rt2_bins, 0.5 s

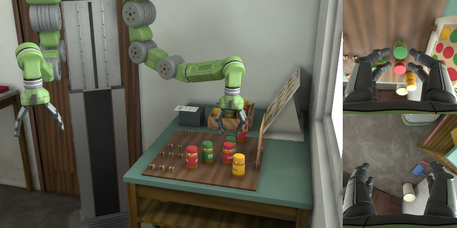R 462 -260 1021, 0 0 -100, 0 100 0, 126, tips 18 -74 147, 18 74 147, -18 74 147, -18 -74 147. L 488 462 928, 0 0 -100, 55 84 0, 40, tips 18 28 147, 18 -28 147, -18 -28 146, -18 28 146. Base. Camera 1774 -181 1502, -90 28 -33, 30 95 -2

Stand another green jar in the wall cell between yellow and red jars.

0 128 128 128 128 128 128 0 128 128 128 128 128 128 128 128 128 128 128 128 129 129 103 128 128 128 178 128 125 128 128 130 128 128 130 128 128 126 128 128 128 128
